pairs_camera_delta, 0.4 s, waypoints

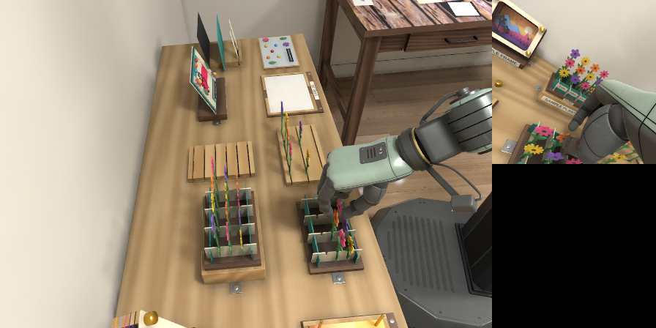R 167 83 621, -7 63 77, -98 -17 5, 5, tips 20 39 148, 22 72 150, 8 54 83, -13 49 75. Base. Camera 658, -6 -66 -75

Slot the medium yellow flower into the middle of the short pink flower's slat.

position x=-12 y=-71 z=+10 rotation rx=+0.1 ry=+0.1 rz=+0.0 grip=-1 thumb thumb_x=+0 thumb_y=+1 thumb_z=+0 index index_x=+0 index_y=+0 index_z=+0 middle middle_x=+0 middle_y=+0 middle_z=+4 ring ring_x=+0 ring_y=+0 ring_z=+4 | base forward=+0 left=+0 turn_left=+0.0
